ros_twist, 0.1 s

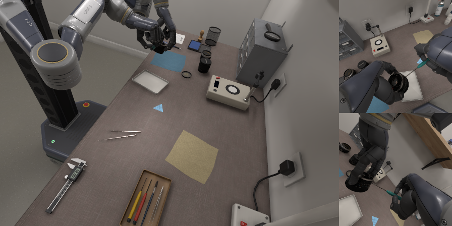R 494 6 221, 46 -7 -88, 85 31 42, 0, tips 17 36 107, 19 54 108, 7 46 63, -10 43 56, -22 42 51. L 475 108 187, -23 -35 -91, -97 1 24, 55, tips 15 -14 125, 24 -84 126, 6 -85 125, -10 -43 55, -22 -42 51. Camera 685 -605 596, -8 65 -75, 94 30 16

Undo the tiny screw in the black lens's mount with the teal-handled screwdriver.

right_twist: {linear: {x: -0.002, y: -0.010, z: 0.004}, angular: {x: 0.00, y: 0.00, z: 0.00}}
right_gripper: {position: 0.001}
right_thumb: {thumb_x: 0.000, thumb_y: 0.000, thumb_z: 0.000}
right_index: {index_x: 0.000, index_y: 0.000, index_z: 0.000}
right_middle: {middle_x: 0.000, middle_y: 0.000, middle_z: 0.000}
right_ring: {ring_x: 0.000, ring_y: 0.000, ring_z: 0.000}
right_little: {little_x: 0.000, little_y: 0.000, little_z: 0.000}
left_twist: {linear: {x: 0.000, y: 0.000, z: 0.000}, angular: {x: 0.00, y: 0.00, z: 0.00}}
left_gripper: {position: 0.040}
left_thumb: {thumb_x: 0.000, thumb_y: 0.000, thumb_z: 0.000}
left_index: {index_x: 0.000, index_y: 0.000, index_z: 0.000}
left_middle: {middle_x: 0.000, middle_y: 0.000, middle_z: 0.000}
left_ring: {ring_x: 0.000, ring_y: 0.000, ring_z: 0.000}
left_little: {little_x: 0.000, little_y: 0.000, little_z: 0.000}
